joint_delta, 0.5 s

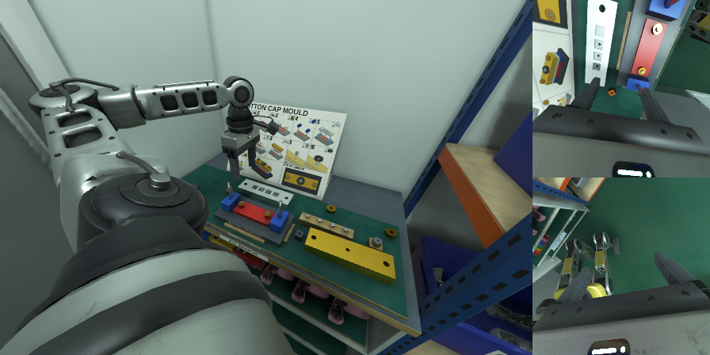R joints 150 89 -106 143 -52 114 -118, 199 -299 1053, 0 0 -100, 0 -100 0, 110. L joints 64 110 -58 116 101 -92 -51, 266 484 968, 0 0 -100, -87 -50 0, 72. Torso joints 361. Base. Head 58 35. Camera 86 75 1251, 43 69 -58, 85 -53 0

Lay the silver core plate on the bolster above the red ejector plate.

R500501500500500500500500 L425341481377404566515500 B500500500 E499500
